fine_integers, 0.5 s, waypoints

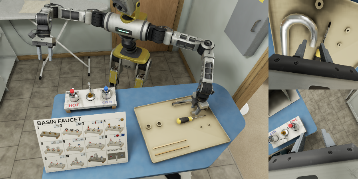R 498 -318 297, 47 12 -88, 25 -97 0, 50. L 316 581 50, 0 0 -100, 79 62 0, 40. Base. Camera 1108 427 1040, -61 -20 -76, -36 93 5
49796,-31846,29732,-29567,-3725,-7611,5038,31567,58119,5019,-13719,-28220,27,4013,0,0,0

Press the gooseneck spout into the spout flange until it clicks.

49773,-31844,29750,-29563,-3754,-7613,5038,31758,58105,1949,-13758,-28220,-3,4014,-2,-6,-4
